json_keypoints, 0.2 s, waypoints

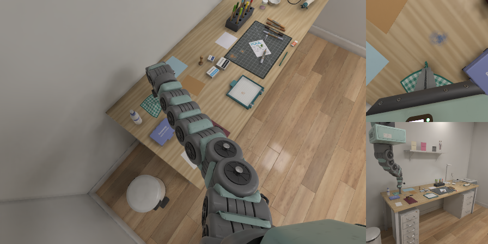R 629 -336 765, 1 0 -100, -85 53 -1, 2. Base. Camera 255 -45 1614, 22 -29 -93, -79 -61 0
{"arm": {"points": [628.2, -335.3, 884.7, 638.4, -341.8, 764.8, 619.6, -329.9, 764.6]}, "base": [0.0, 0.0, 0.000]}

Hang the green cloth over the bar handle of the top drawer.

{"arm": {"points": [624.0, -327.1, 906.2, 635.8, -336.6, 786.8, 618.7, -326.3, 785.9]}, "base": [-0.2, 0.0, 0.000]}
